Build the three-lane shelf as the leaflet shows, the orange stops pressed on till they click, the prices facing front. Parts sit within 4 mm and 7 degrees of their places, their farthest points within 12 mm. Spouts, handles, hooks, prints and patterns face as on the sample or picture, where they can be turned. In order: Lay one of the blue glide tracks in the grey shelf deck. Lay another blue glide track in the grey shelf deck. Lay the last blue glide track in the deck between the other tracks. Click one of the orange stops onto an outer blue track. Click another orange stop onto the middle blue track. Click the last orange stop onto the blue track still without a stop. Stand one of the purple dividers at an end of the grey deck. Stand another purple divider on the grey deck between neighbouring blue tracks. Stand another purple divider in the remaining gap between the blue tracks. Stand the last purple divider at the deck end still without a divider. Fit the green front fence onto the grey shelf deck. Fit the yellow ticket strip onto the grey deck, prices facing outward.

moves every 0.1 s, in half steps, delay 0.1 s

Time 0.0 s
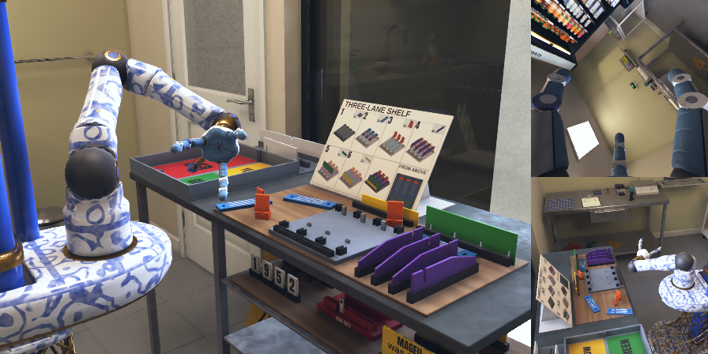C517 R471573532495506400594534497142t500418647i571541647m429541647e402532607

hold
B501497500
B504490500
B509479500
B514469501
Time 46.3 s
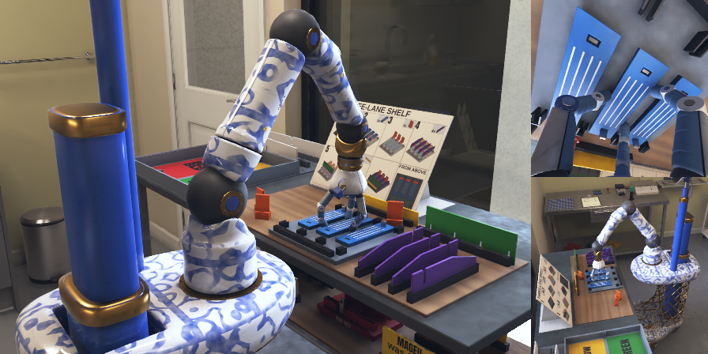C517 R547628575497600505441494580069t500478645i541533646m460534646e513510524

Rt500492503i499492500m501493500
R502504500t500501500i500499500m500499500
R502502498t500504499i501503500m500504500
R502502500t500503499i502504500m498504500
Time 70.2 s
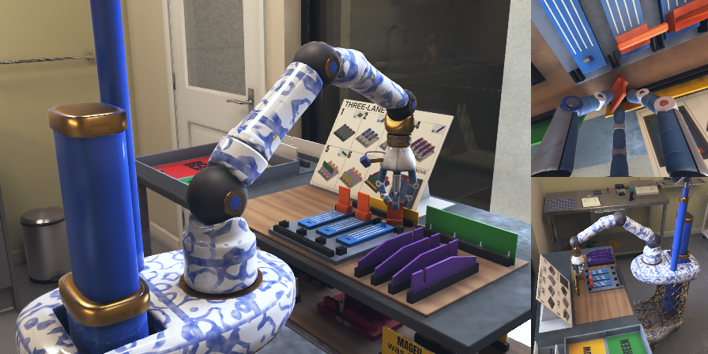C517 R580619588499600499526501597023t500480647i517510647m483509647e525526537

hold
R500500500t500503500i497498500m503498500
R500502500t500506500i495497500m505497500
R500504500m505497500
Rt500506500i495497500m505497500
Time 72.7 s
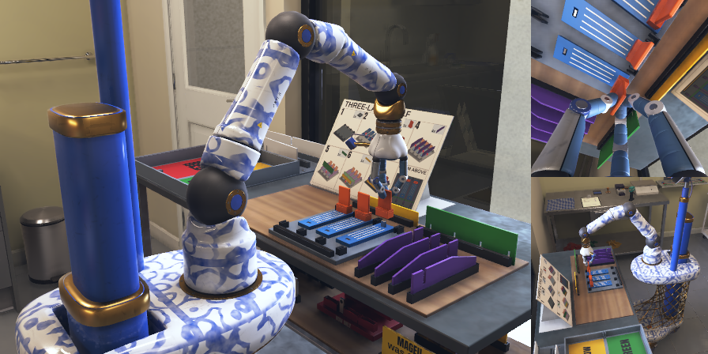C517 R570607573499600500580501560001t500489647i506505646m495505646e512511528

R500500500
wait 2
R500502500498502500500
R500506500496502501500
R500510500496502501500
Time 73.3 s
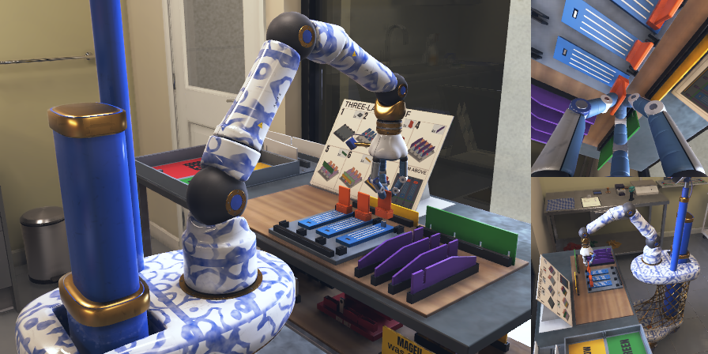C517 R570608573499600499581502559001t500489647i506505646m495505646e512512529

R500512500
R500514500i475479476m525478475
R500516500
R500518500
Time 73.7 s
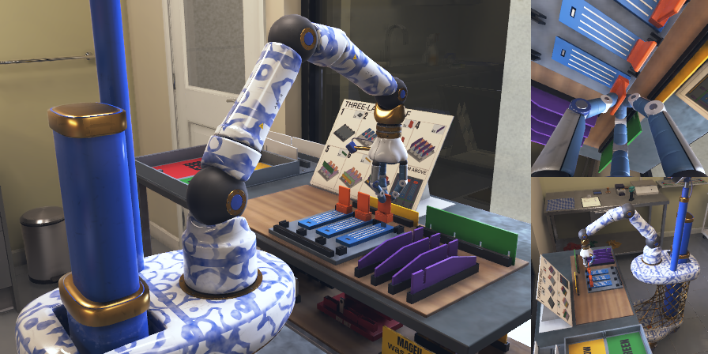C517 R570611573499600497581503558001t500489647i506505646m495505646e513513530

R500520498
R500520498
R500518500
R500522500
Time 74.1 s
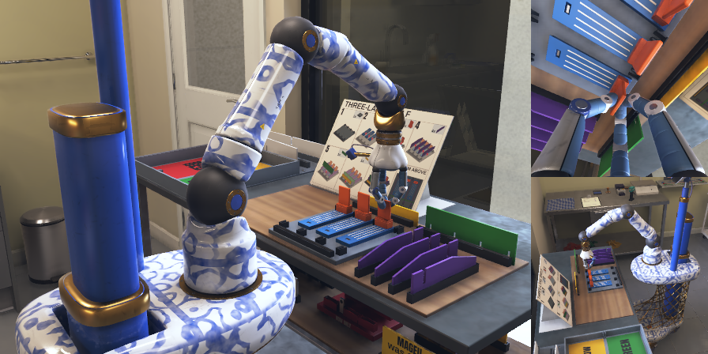C517 R571614573499600498581502558001t500489647i506505646m495505646e514514530

R500526500i471482474m529482474
hold
hold
R500518500
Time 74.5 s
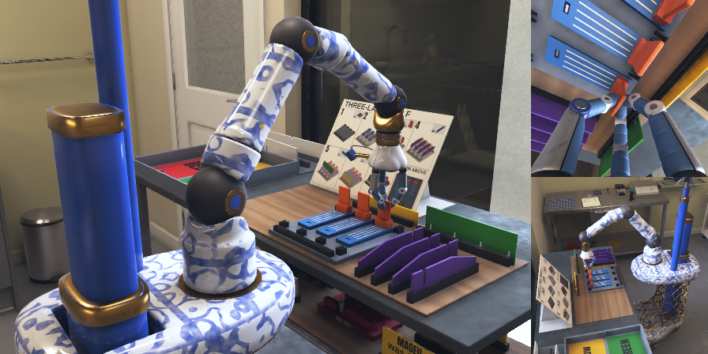C517 R570614573499600498581502558000t500490646i505505646m495505645e514514531

R502512500
R502504500
R500496500
R500496500
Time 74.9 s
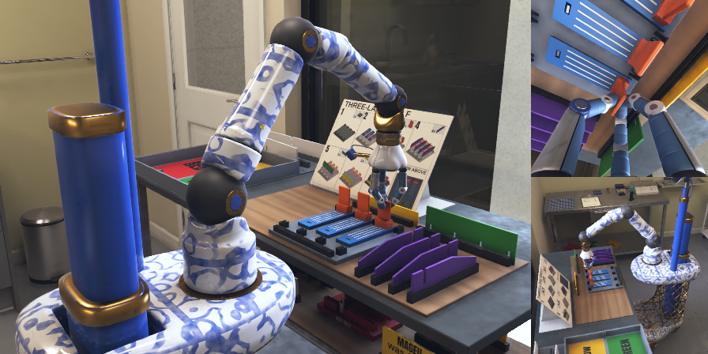C517 R570614573498600497581503558001t500490646i505505646m495505645e514514530

hold
R502496500
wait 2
R500498500t500514493i484490489m516490489
R500500500t500501500i499500500m501500500
Rt500499500i501500500m499500500
Rt500499499i501500499m499500499
R500494500t500499499i501500499m499500499
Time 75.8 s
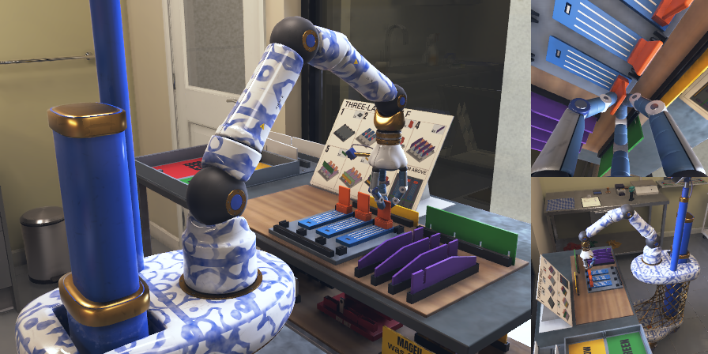C517 R571614573499600498581503558005t500487647i507507647m493507646e514514530

R500484500t500498499i502501499m498501499
R499470496500498498500t500492499i508504500m491504500
R501460490502494498500t500491499i509504500m490503500
R503462477505486493500t500496500i507502500m492502501
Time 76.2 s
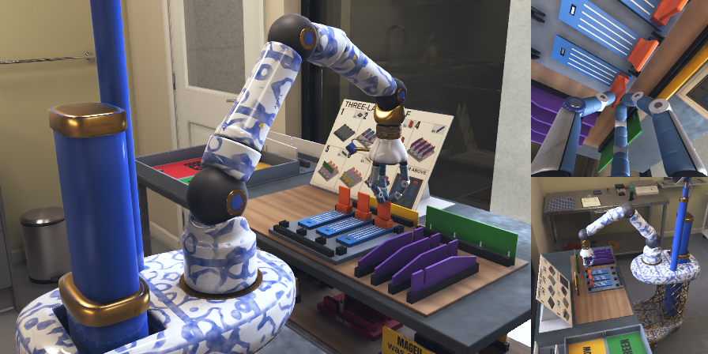C517 R571608572500600498580501560018t500480646i513509646m487509646e512512528

R507470463508476489500
R508484446510466482500t500502501
R513498434509456478500i501500501
R513504425505452477500
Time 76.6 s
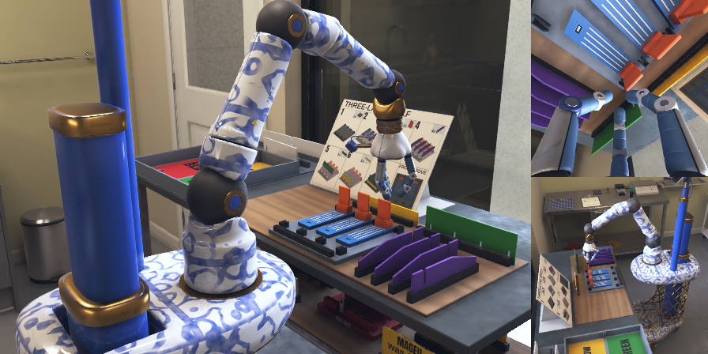C517 R573604561512599507562488578023t500480647i517510646m483510646e505504517

R515506421501448476500
R516506415495444477500
R517506409489442477500
R519508404486440484500
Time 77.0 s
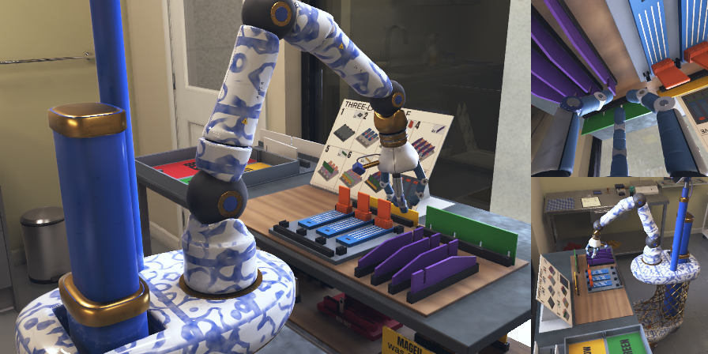C517 R577605543525596512522482596023t500480647i517510647m483510646e500500506

R520510402480436489500
R522510400481434493500
R520508400483434494500
R521510404487438494500
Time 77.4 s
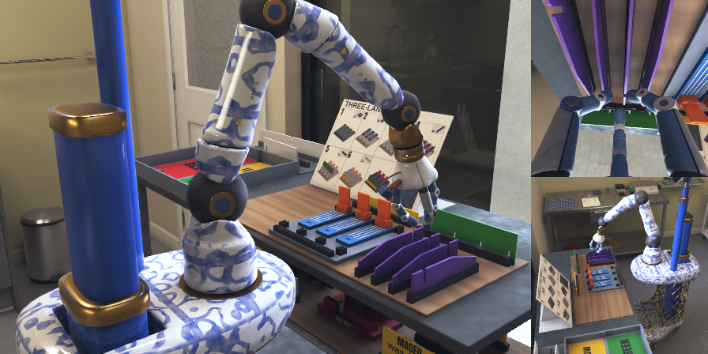C517 R581607524525596512479493597023t500480647i517510647m483510646e500499500

R518514413493442493500
R514518431497454492500
R510522454497470492500
R505522477497484496500
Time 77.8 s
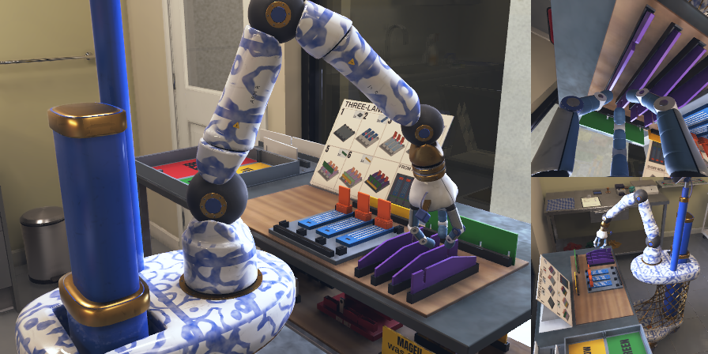C517 R584611507524595518444499583023t500480647i517510647m483510646e504500493

R501516492500494498500
R500508498
R500504500
hold
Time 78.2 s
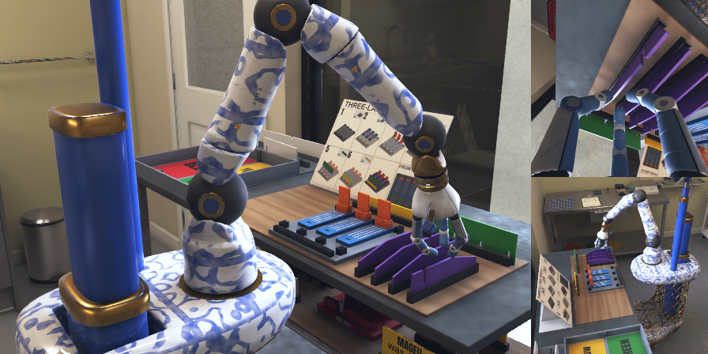C517 R584614505525595519440500580023t500480647i517510647m483510646e507501491

R500500500
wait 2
R500506500
R498516500
R500526500
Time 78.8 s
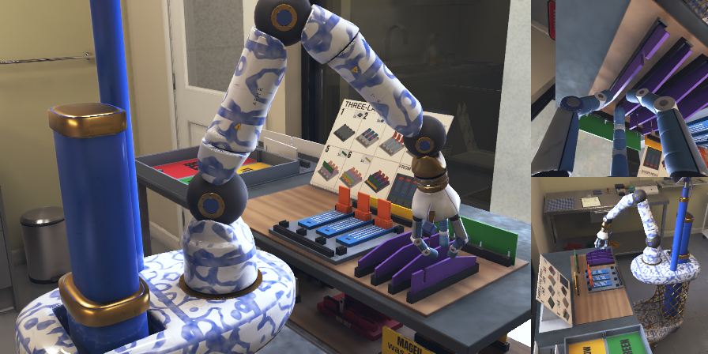C517 R584614505525595519440500580023t500480647i517510647m483510646e507501491

R500530500
R500526500
R500518500
R500510500498500500500
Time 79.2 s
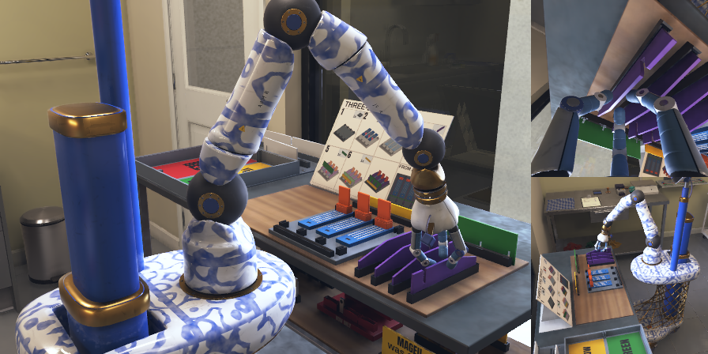C517 R584621505525595519440500580023t500480647i517510647m483510646e512503490

hold
R498498500500500500500
hold
R500500500t500503500i497498500m502499501
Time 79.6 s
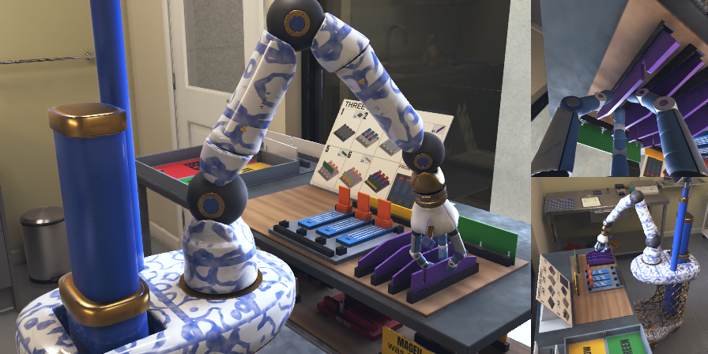C517 R584621505525595518440500580023t500480647i517510647m483510646e512503490

R500502500t500506500i495497500m504498501
R500504500i495497500m504497500
Rt500506500i495497500m506497500
Rt500506500i495497500m506497500
